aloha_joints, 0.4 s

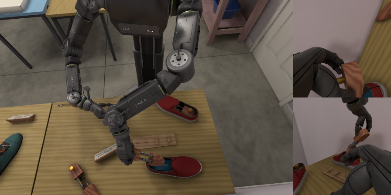R joints 17 37 -34 83 -57 56 140, 444 -96 153, -35 79 -50, 77 55 33, 70, tips 12 -2 104, 20 81 105, 5 81 105, -8 34 55, -18 33 50. L joints 83 4 -106 58 49 -73 60, 656 51 214, -3 39 -92, -100 -1 3, 41, tips 12 -11 105, 20 -65 105, 5 -64 105, -8 -36 47, -18 -35 43. Torso joints 855. Base. Camera 772 163 918, -48 -11 -87, -17 99 -4
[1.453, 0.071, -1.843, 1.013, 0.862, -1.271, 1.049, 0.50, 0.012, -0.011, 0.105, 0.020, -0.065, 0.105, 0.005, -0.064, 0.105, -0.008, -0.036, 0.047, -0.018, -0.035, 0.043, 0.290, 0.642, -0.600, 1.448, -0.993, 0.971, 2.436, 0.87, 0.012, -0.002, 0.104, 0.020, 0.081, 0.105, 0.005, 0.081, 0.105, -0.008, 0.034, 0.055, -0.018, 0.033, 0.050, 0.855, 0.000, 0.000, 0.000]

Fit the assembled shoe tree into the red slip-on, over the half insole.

[1.416, -0.015, -1.835, 0.835, 0.854, -1.262, 1.061, 0.33, 0.015, -0.047, 0.093, 0.018, -0.044, 0.099, 0.004, -0.046, 0.099, -0.008, -0.035, 0.048, -0.018, -0.035, 0.043, 0.289, 0.642, -0.600, 1.449, -0.993, 0.971, 2.435, 0.87, 0.012, -0.003, 0.104, 0.020, 0.081, 0.105, 0.005, 0.080, 0.105, -0.009, 0.033, 0.055, -0.017, 0.033, 0.050, 0.855, 0.000, 0.000, 0.000]
